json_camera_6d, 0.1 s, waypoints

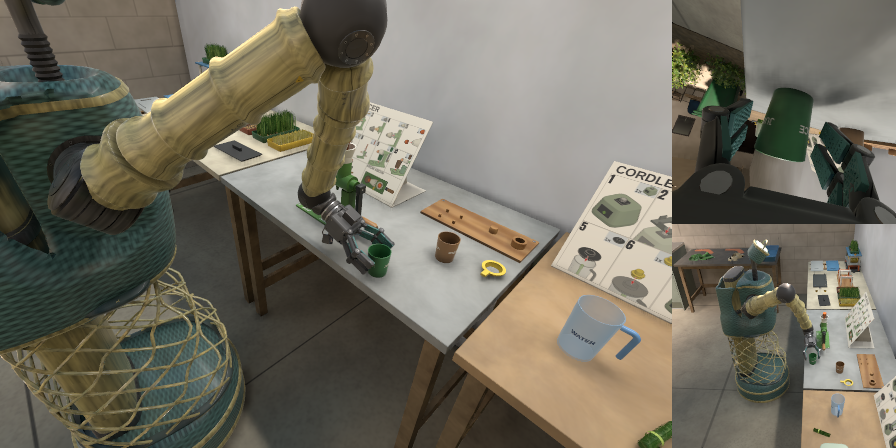R 102 82 841, 69 70 -17, 61 -44 66, 84. Base. Camera 586, 3 -83 -56
{"arm": {"position": [0.102, 0.082, 0.841], "rotation": [-0.384, 0.562, 0.733, 0.612, -0.440, 0.657], "gripper": 0.084}, "base": [0.000, 0.000, 0.000]}

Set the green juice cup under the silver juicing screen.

{"arm": {"position": [0.102, 0.081, 0.841], "rotation": [-0.384, 0.556, 0.737, 0.613, -0.444, 0.654], "gripper": 0.048}, "base": [0.000, 0.000, 0.000]}
